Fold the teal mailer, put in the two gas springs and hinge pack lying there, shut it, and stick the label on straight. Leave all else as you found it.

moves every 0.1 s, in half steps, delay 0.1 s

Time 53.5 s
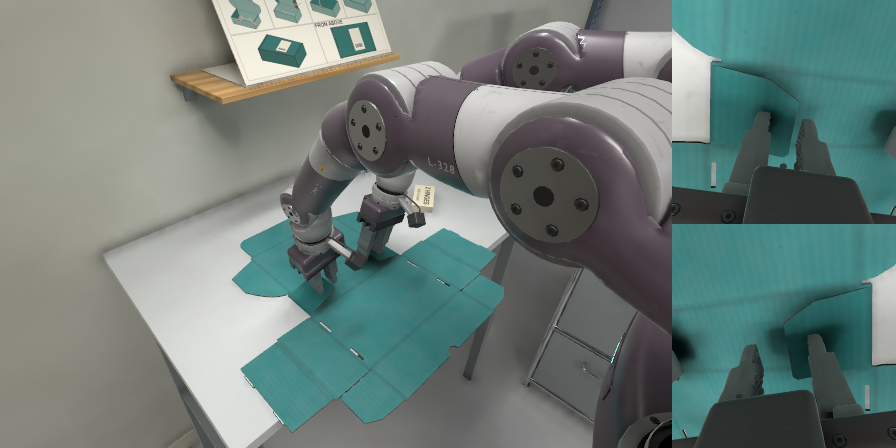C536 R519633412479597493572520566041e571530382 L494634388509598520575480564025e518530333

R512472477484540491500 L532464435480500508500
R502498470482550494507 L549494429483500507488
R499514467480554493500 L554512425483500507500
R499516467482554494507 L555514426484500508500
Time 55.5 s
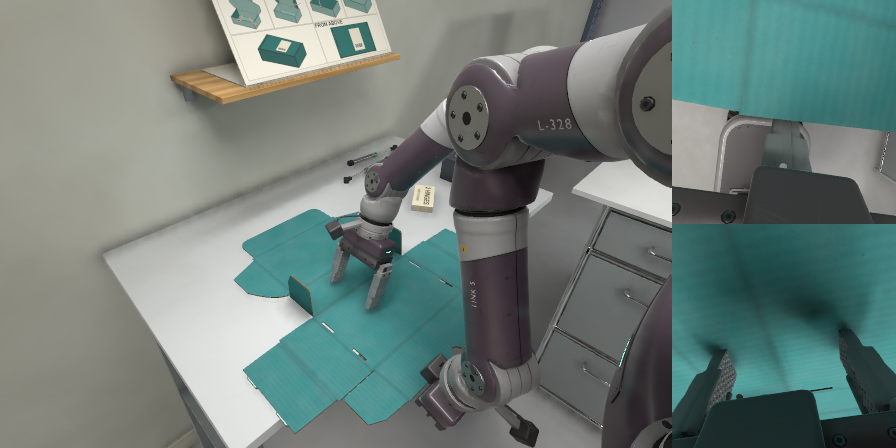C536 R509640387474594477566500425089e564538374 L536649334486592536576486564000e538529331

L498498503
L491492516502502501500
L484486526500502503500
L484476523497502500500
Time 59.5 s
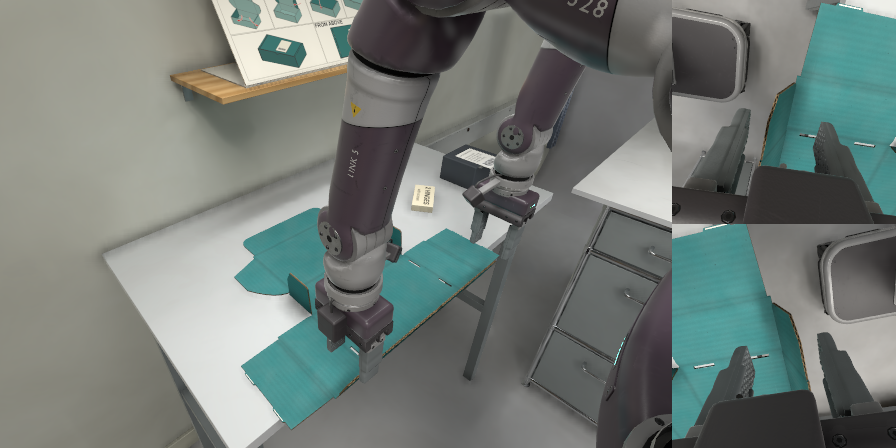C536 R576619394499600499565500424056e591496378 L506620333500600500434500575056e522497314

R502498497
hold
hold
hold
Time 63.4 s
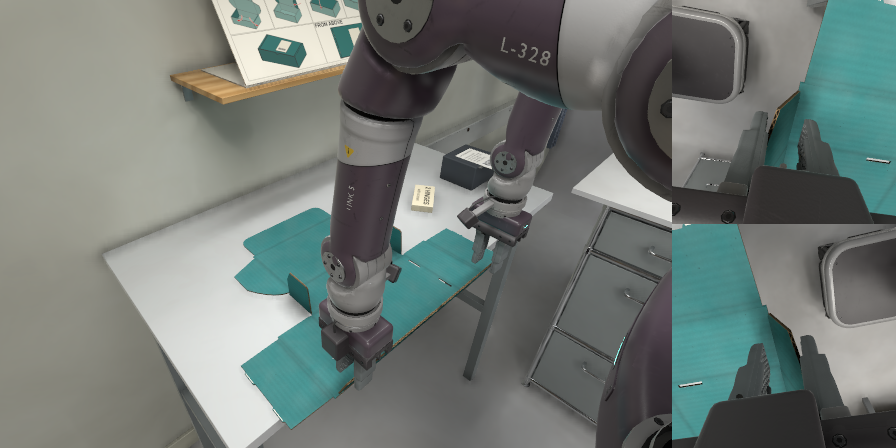C536 R575629394500600500565500424029e587504381 L506630334500600500435500576029e519505319

hold
R501498498500500500497 L501498498500500500497
hold
R501498498500500500497 L501498498500500500497
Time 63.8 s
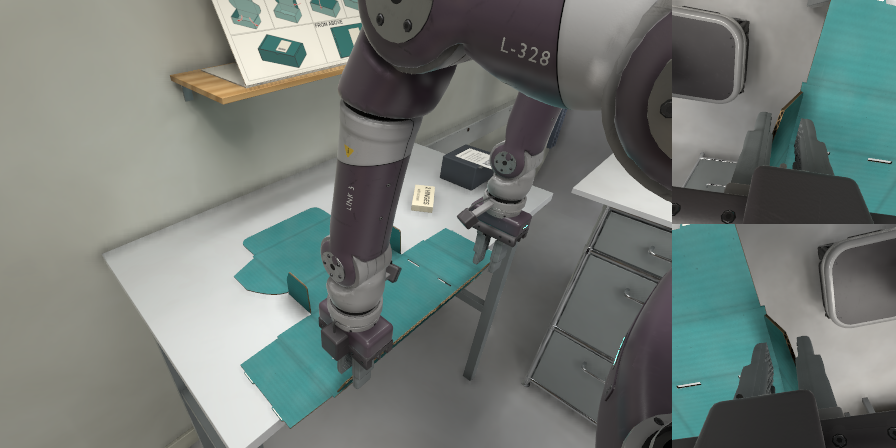C536 R575629394500600500565500424023e587504381 L506630334501600500435500576023e519505319

hold
R501498498500500500497 L501498498500500500497
hold
R501498498500500500497 L501500498500500500497
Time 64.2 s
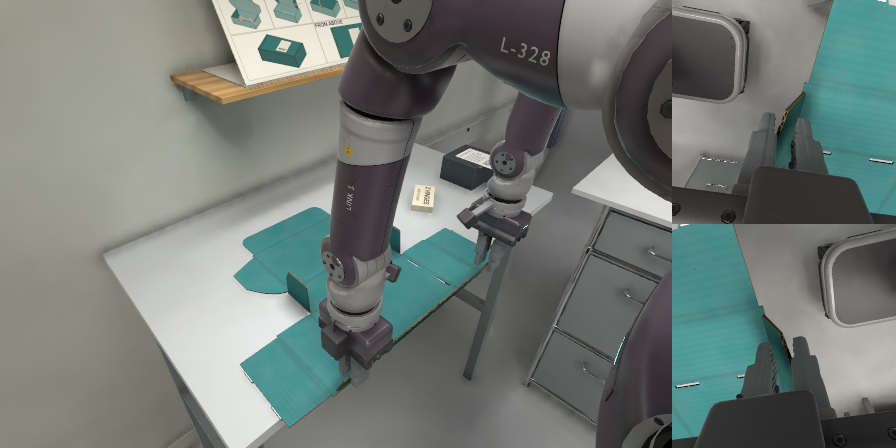C536 R575629394500600500565500424017e587504381 L506630334501600500435500576017e519505319

hold
R501500498502500501497 L501498498502500501497
hold
R501498498500500500497 L501498498500500500497
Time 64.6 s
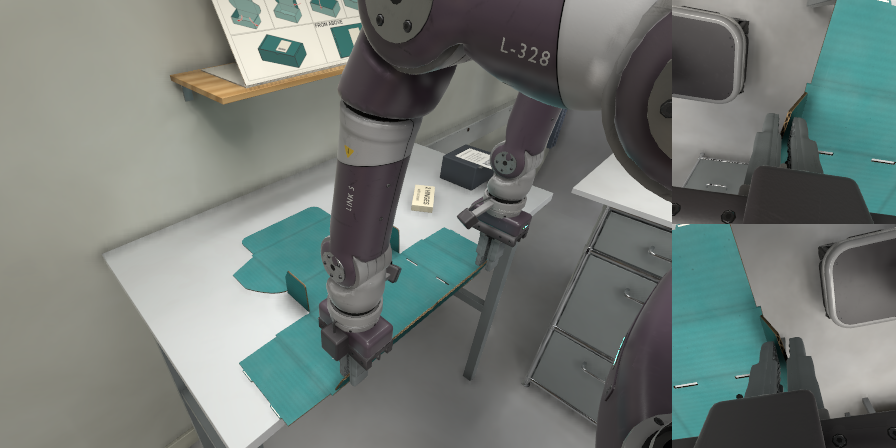C536 R575629394500600500565500424011e587504381 L506630334500600500435500576011e519505319

hold
R501498498500500500497 L501500498500500500497
hold
hold
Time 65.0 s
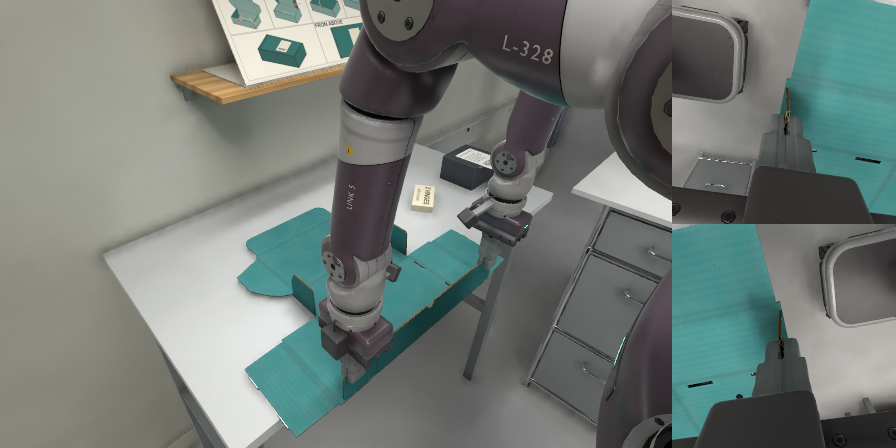C536 R575629394500600500565500424003e587504381 L506630334500600501434500576002e519505319

hold
R489496509500476500500 L493498510500524500500
R477494518500452500500 L486496519500546500500
R469494519500440500500 L482494524500556500500
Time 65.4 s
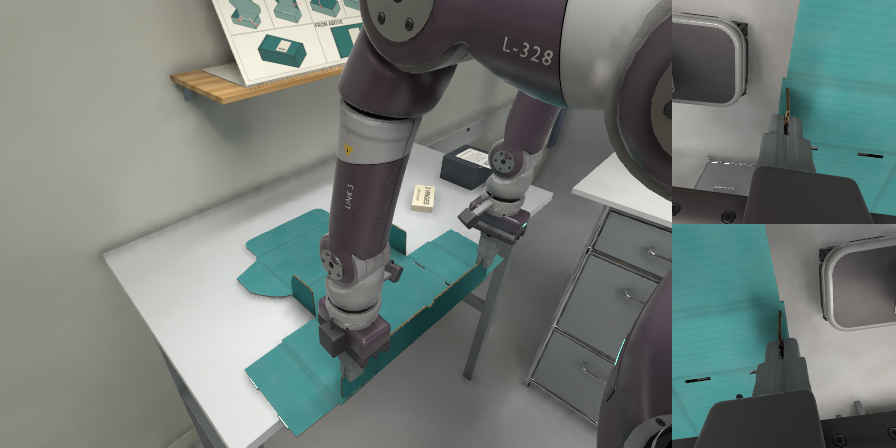C536 R574629395500600500573500432002e586504381 L505629335500600500443500582002e519505319

R468494514500438500500 L484494526500556500500
R467494511500438500500 L487496528500556500500
R467496508502438501500 L492496529502556501500
R465498504502438501500 L495496528502556501500
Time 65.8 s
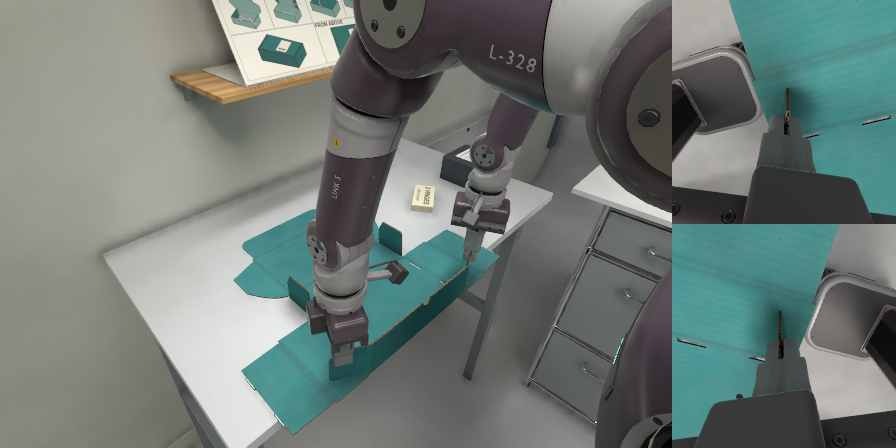C536 R568628399501600500595499469002e584505381 L502629340501600500480500598002e518506320

R464498502499438502500 L497496528502556501500
R463500500499440502500 L502498528500556500500
R464500496499440502500 L503500530500556500500
R465500490499440502500 L507500527500556500500
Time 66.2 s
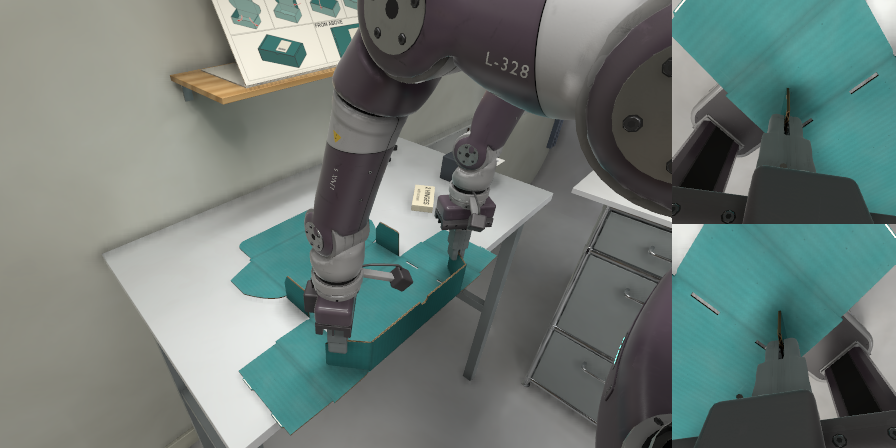C536 R561628400501600500599499513002e581507379 L501629346500600499520501598002e519508322

R468498487500440503500 L510498527503556500500
R470498483502440501500 L512498524503554500500
R471498479500440500500 L515498521500554500500
R473498476499442502500 L519498518500554500500
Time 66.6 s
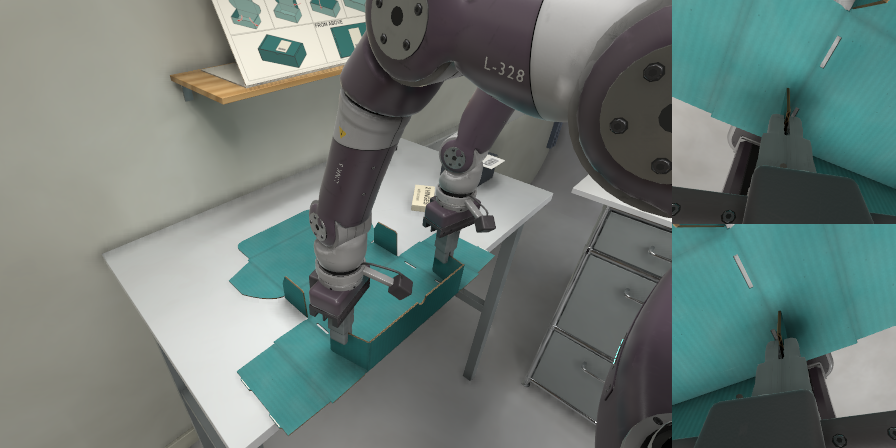C536 R554628397501600500580499559003e577509376 L503629351500600500561500579003e521509325

R476498475499442502500 L520498520501554498500
R479498475499440502500 L523498519503554500500
R481498474499440502500 L526498519502554501500
R485498472499440502500 L527498514500554500500
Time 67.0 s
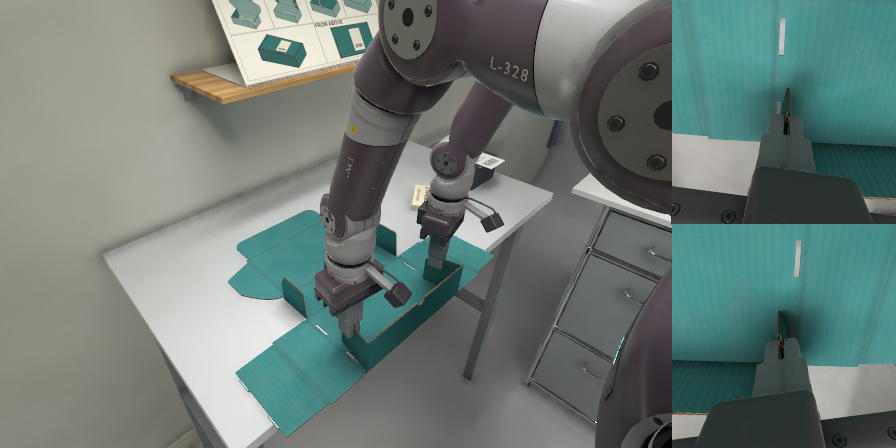C536 R550628393501600500552500585003e575509374 L506629354500600500585500553003e523510326

R488498469502442501500 L528498513501554498500
R491500469502442501500 L530498509501554498500
R493500468499440502500 L530498507503554500500
R496500468499442502500 L530498507502554501500
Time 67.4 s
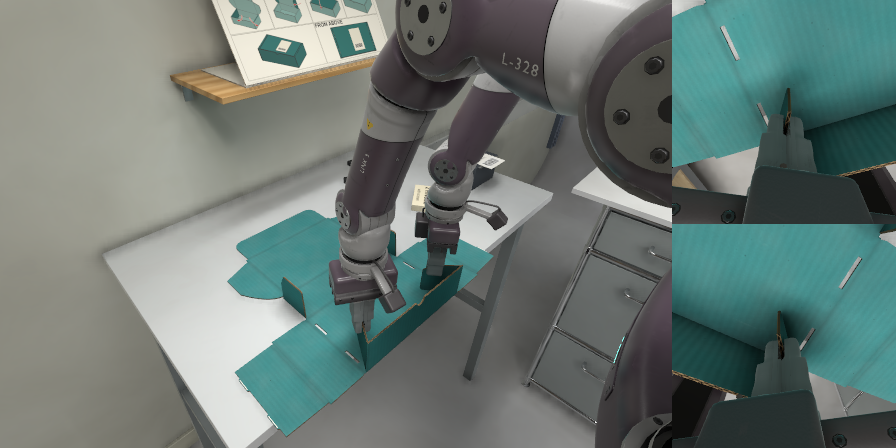C536 R548628388501600501511499599003e573509370 L511629356500600500599500515004e526509328

R499500467499442502500 L531498505500554500500
R502500467499440502500 L530498502501554498500
R503500468499442502500 L530500499501554498506
R504500471499450502500 L531500498501554498500
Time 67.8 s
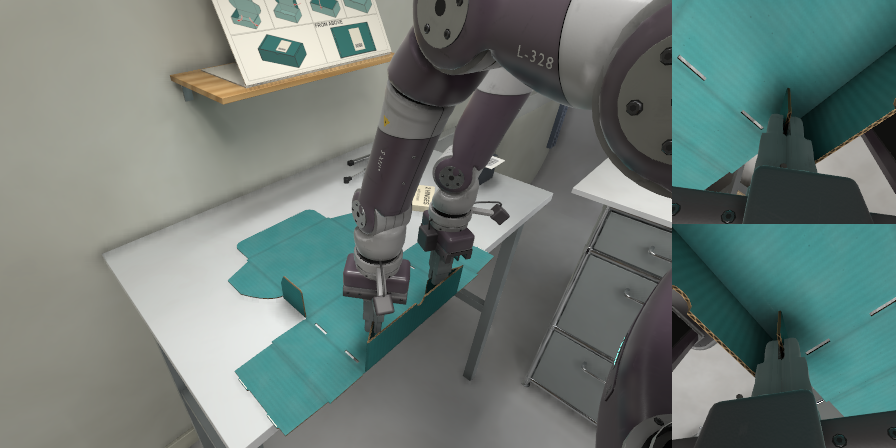C536 R549628382501600501463500593003e572507367 L516629355500600499595500470004e530508329

R504500478499466502500 L531500498503552500500
R498500496499506502500 L527500497504548498500
R491498513499546502506 L518498498504536498500
R487498525499568502500 L502498504501496498500
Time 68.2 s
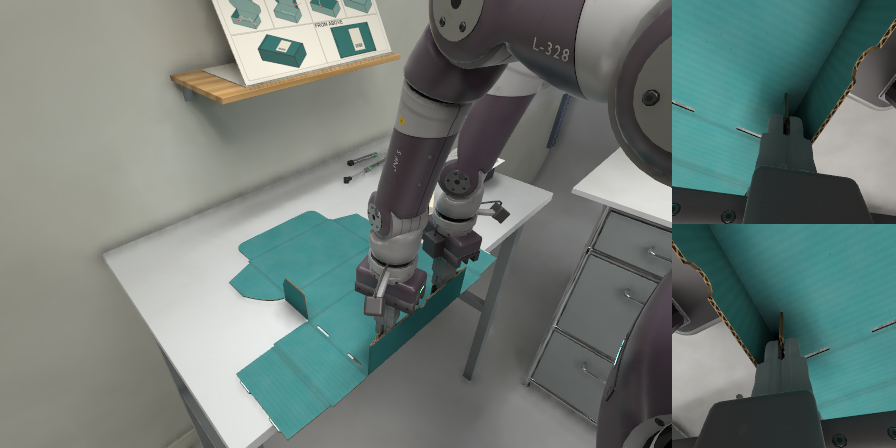C536 R550628381501600501460500591002e572507366 L521629354499600500583500444004e532508329

R488498533499574502506 L485498511501456498500
R493496534499578502500 L474496516501430498500
R501496533499578502500 L470496511501424498506
R507496532502578501500 L468496507501424498500
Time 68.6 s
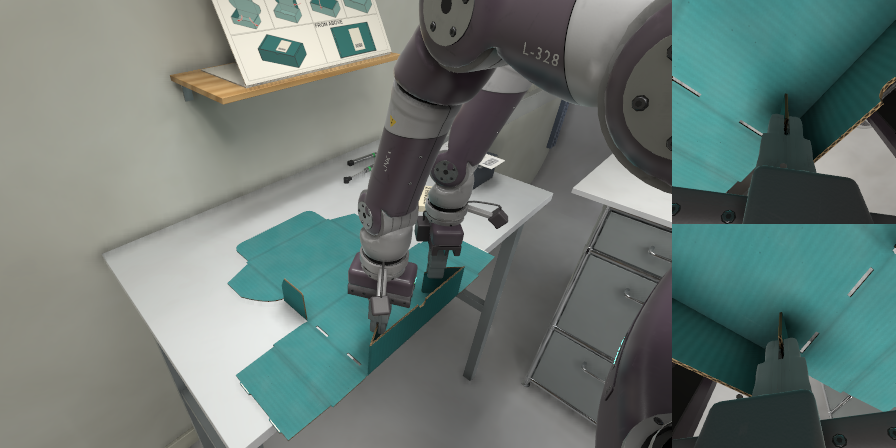C536 R548628388501600500511500599002e573508370 L517629356500600500596500473003e531508329

R509496529502572501518 L467496501500424500500
R507496517500546500500 L467496498502424501500
R504492505500518500531 L470496493502428501518
R501458498 L479496495500454500500
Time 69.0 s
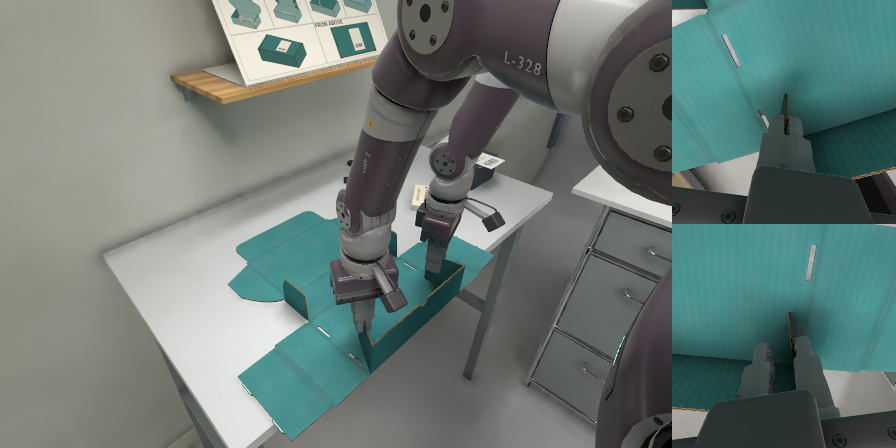C536 R550628393500600500550500587035e575509373 L510629356500600500596500527003e527509328

R496426495500494503511 L492490497500482500528
R478436486499474509500 L502458497
R456470478495452514506e493482493 L501428498500506500516e509472487
R441496472494436518500 L481434513500526500500
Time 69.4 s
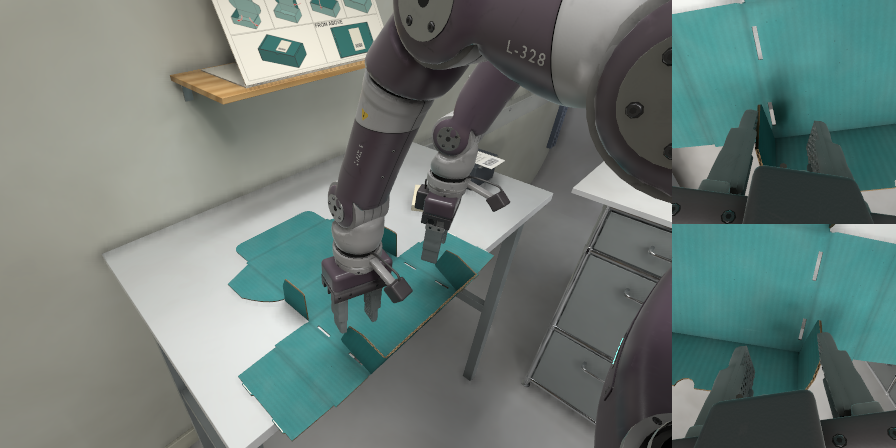C536 R546617391496600499540502592062e578501370 L508623355500600500592500540058e526507326

R435508471495432521506 L460462528500550500512
R433516469494430523500 L448488539500564500500
R432518468494430523504 L441498544499570502512
R430526464494432525500 L441502544500570503500
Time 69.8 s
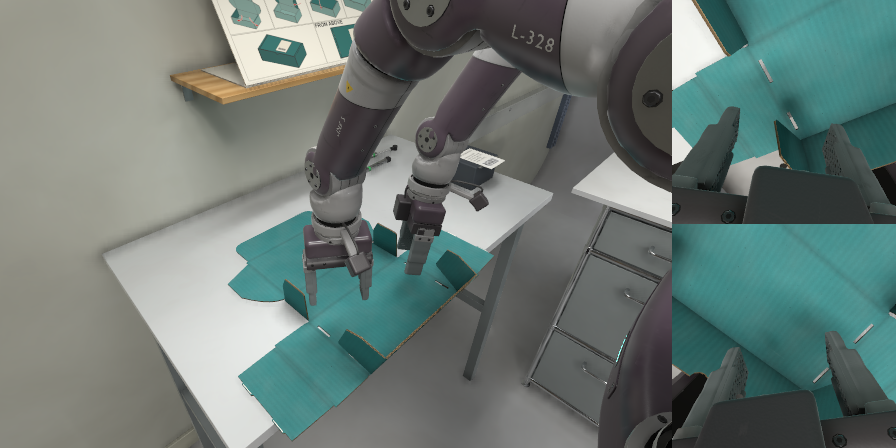C536 R533619385485598490491509599072e574504369 L500617362501600500600499505084e524504324

R428536456496436526500 L442504542502570501507
R432548451499446526500 L445506542502570501500
R436558449500456524500 L450510543502570501500
R439562448498462523500 L454516543502570501500
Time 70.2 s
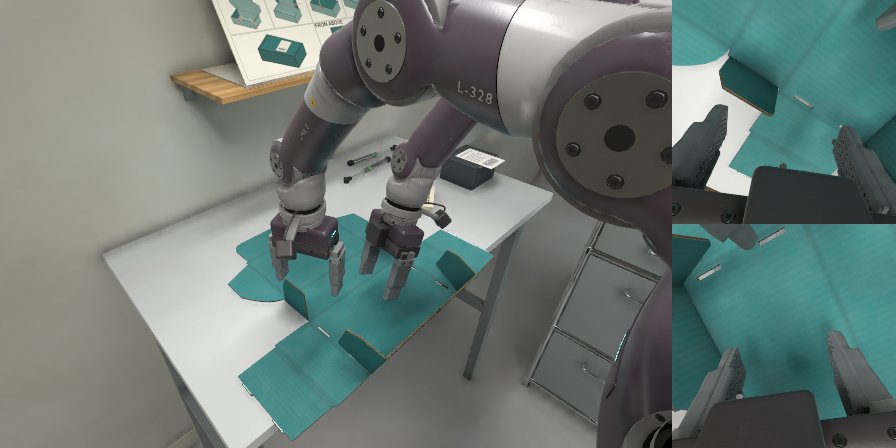C536 R518628377475595479450506586072e568515368 L487618371501600500590499456092e518514328

R443560452498466523500 L460520542500566503500
R463538469498480516500 L479512526500542503500
R488514486500492507500 L495504511502516501500
hold
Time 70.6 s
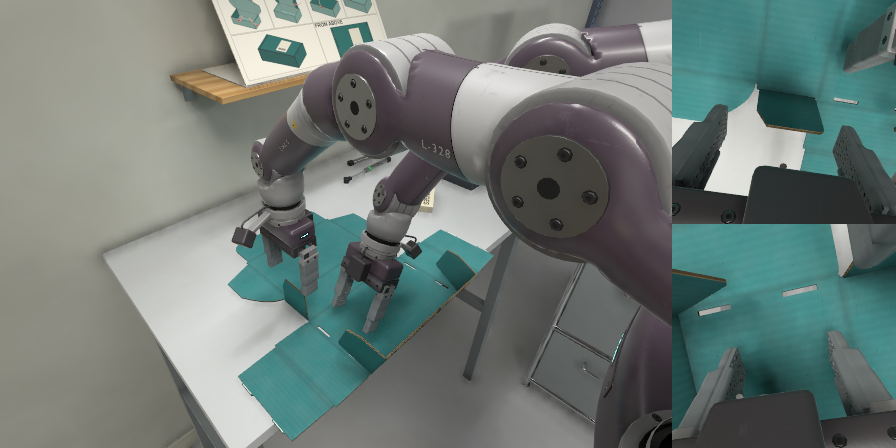C536 R508638369469591472434501575072e564530366 L480621378501600499567499425092e515526331

hold
hold
L501498498
R504504501 L502510497
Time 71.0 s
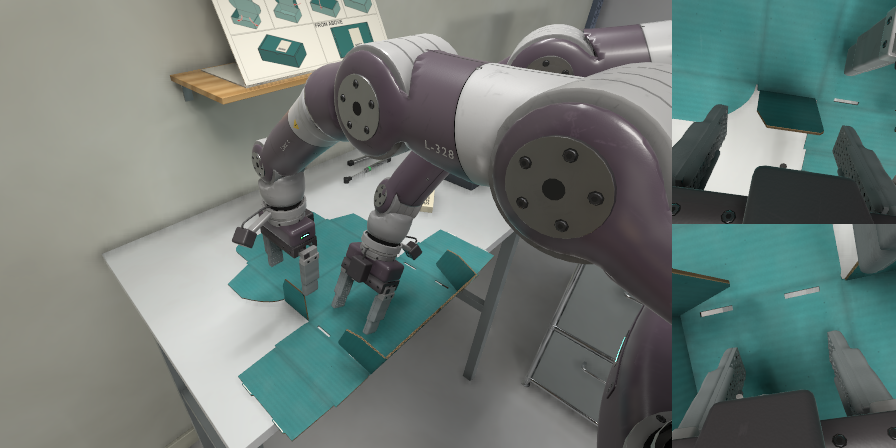C536 R508638369469591472433500575072e563530366 L480621378501600500567500425092e515526331

R508512499500498500500 L504530491
R511520498 L506546485500498500500
R512522497500496500500 L504550484500496503500
R511520498 L512540479
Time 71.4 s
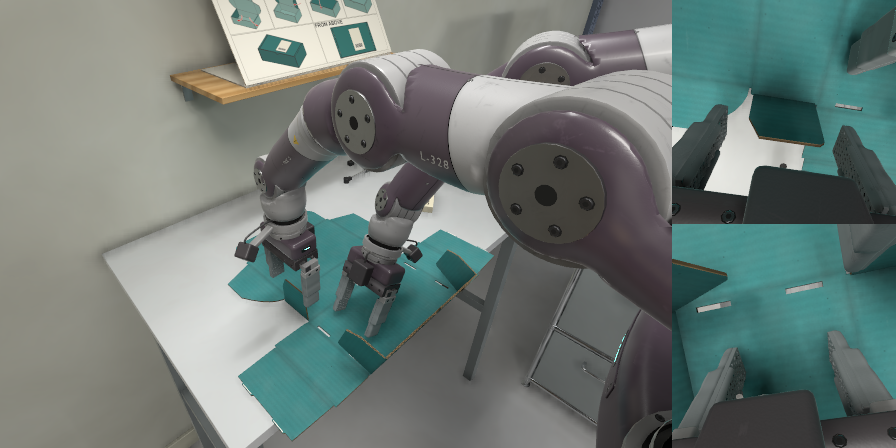C536 R509640369469591471433500574072e564532366 L481628376501600500567500426092e514529331

Re494512505 L523518475500498500500e503506500
L526496474
L525482476
R511520498 L526476474
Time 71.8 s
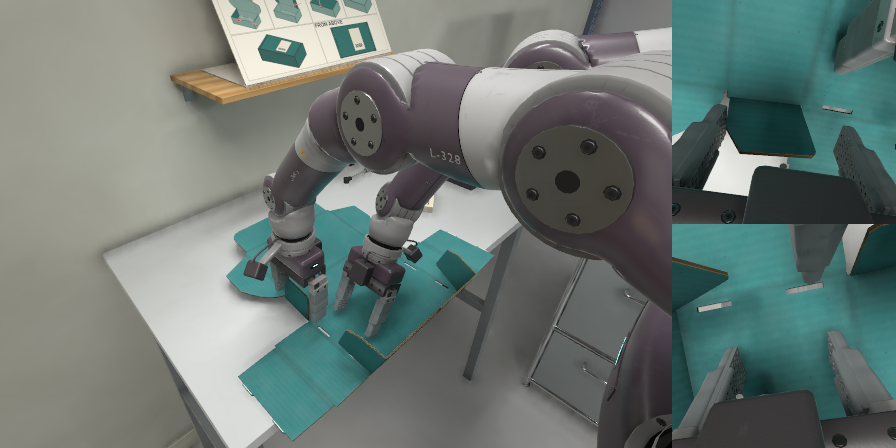C536 R509640369469590471432500573072e563532367 L484631372499600501568502427093e515529330

L528476471
L533476465494500495500
L539476459490500490500
L543480454483500486500
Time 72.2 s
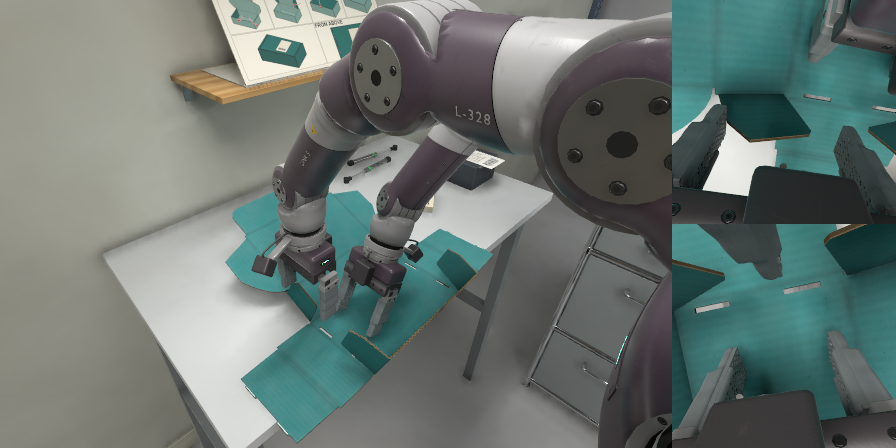C536 R509640369469590471432500573072e563532367 L488625367499600501569502427093e518519327

L544484453478500482500
L544492453480500480500
L544500453481500482500
L538510458488504489500
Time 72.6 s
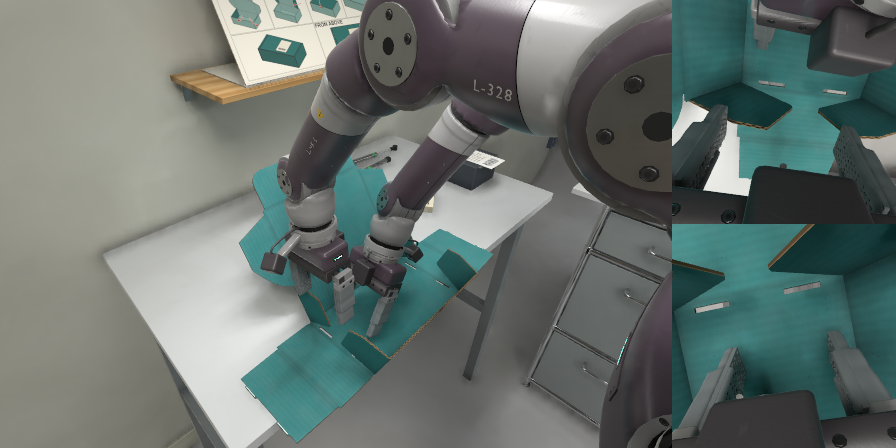C536 R509640369469590471432500573072e563532367 L497621358510599491568487428092e519513325

L528516464496512495500
L516520474503514502488
L505520489506510505500
L499516502509504509486
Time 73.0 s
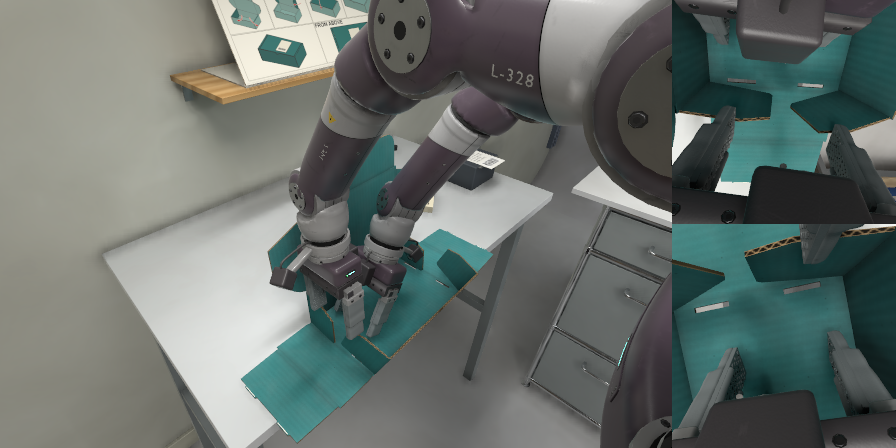C536 R509640369469590471432500573072e563532367 L500623353508599492563489423079e521511324

L498516506510502510500
R520502507501510496490 L500516503510500510490
R541472525499524487500 L502518501507500507500
R557440541497536480480 L503516500504500505500
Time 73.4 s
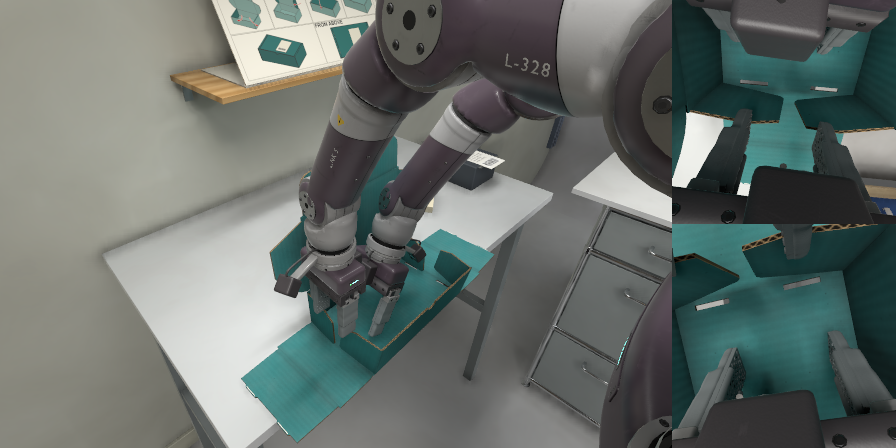C536 R512639370470591472435502576072e563531367 L499624355500600501563500422054e522510323

R561420546497540480500
R563424546495542479482
R567430548494544481500 L505514496498500499500
R573446553493544483507
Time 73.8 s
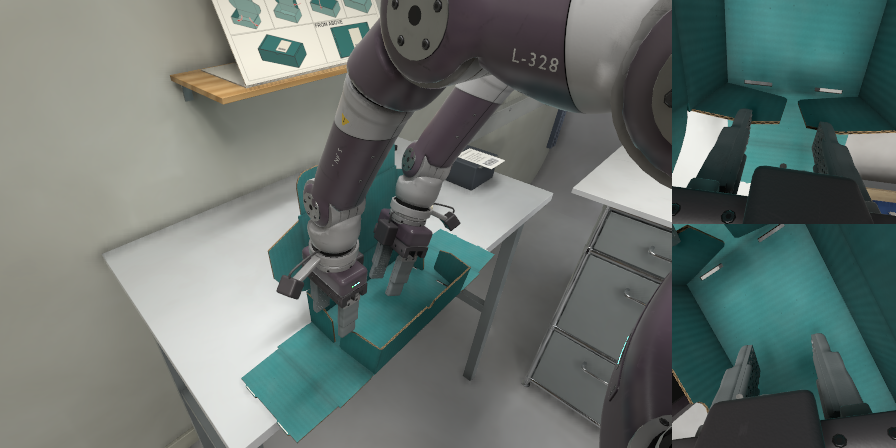C536 R524624379475594477460511591046e570515370 L499624355498600502563503422054e523509322

R582468557489544485500
R588484559487546488506
R590490560485546489500
R590494560485546489507
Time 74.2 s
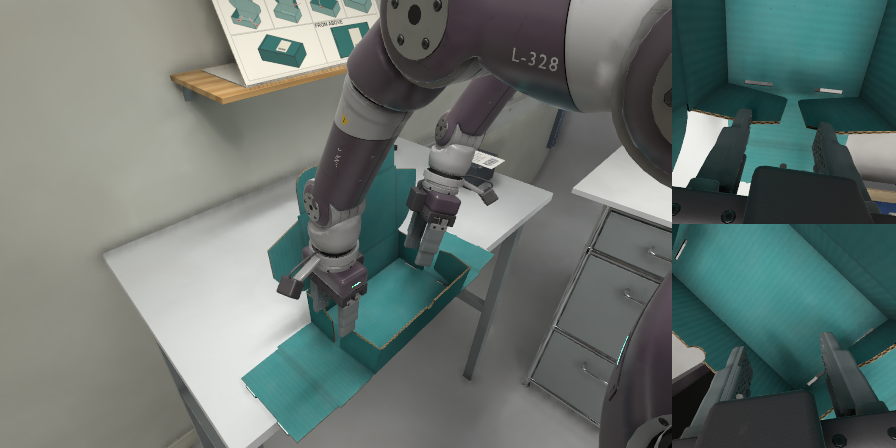C536 R541618391476595478493521597060e580506377 L499624355498600502563503422054e523509322

R590494560485546489500
R591502555485548489506
R593514549485548489500
R593530542483548490503
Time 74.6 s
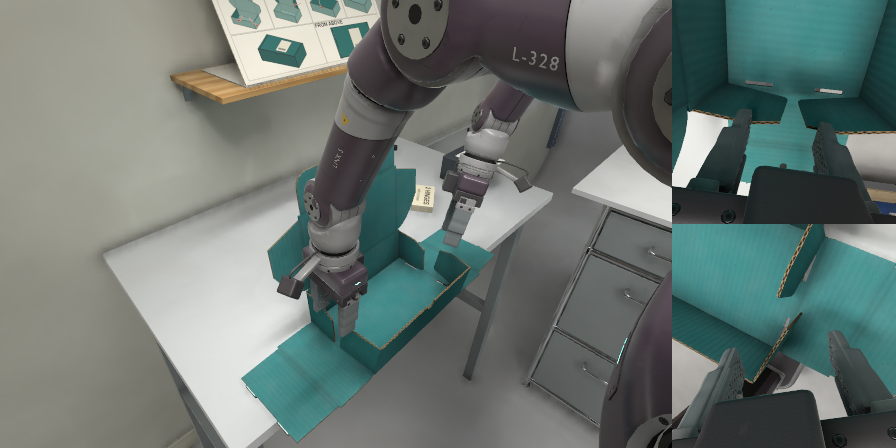C536 R560618402474594476526531591073e592504386 L499624355498600503563503422054e523509322

R590544535480548490500
R589550530480548490504
R588552529481548492500
R568540522485536494500
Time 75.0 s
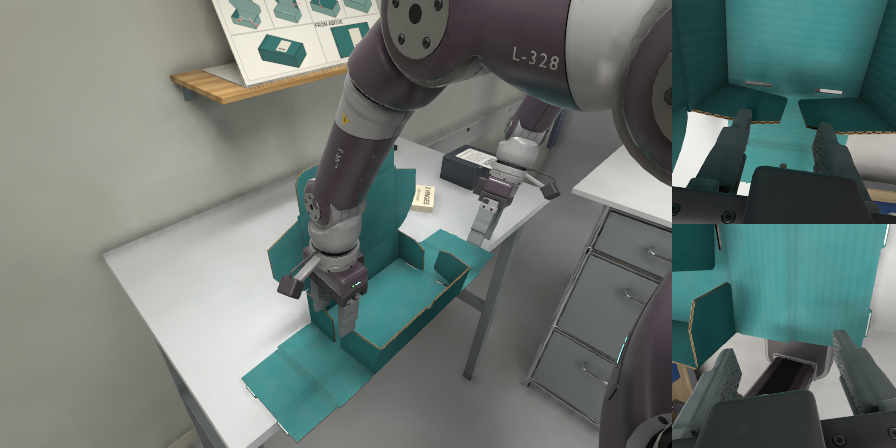C536 R578627410471591472557540572080e604511397 L499624355498600502563503422054e523509322

R533520509492518497500
R509504501
hold
hold
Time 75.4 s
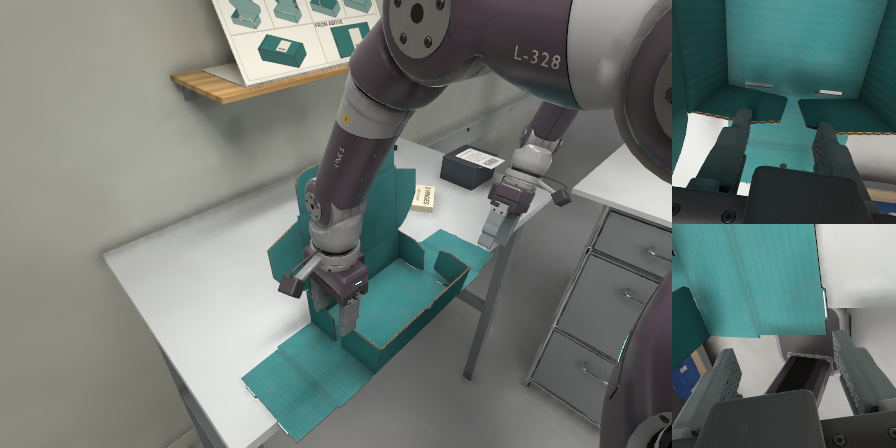C536 R585631412469590471566543562080e610516401 L499624356498600502563503422054e523509322

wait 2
R497498498
hold
R497498498
hold
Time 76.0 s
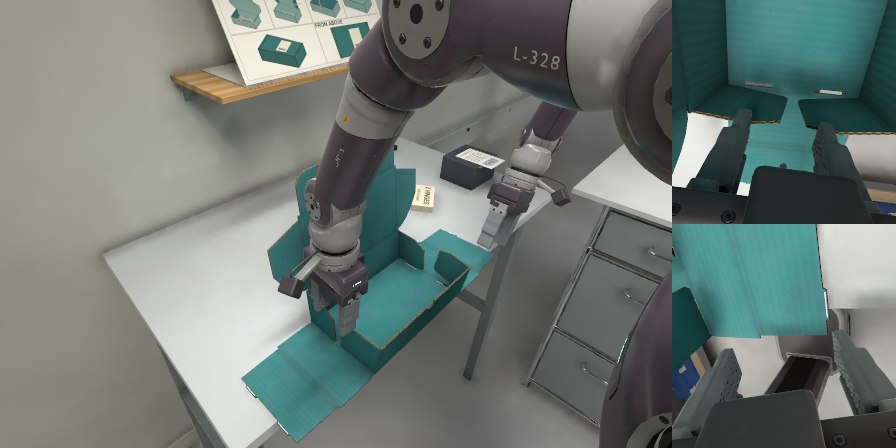C536 R585631412469591471566542562080e610516401 L499624356498600503563503422054e523509322

hold
R498526496500498500500
R496550495500496500500
R493558490
R487546483
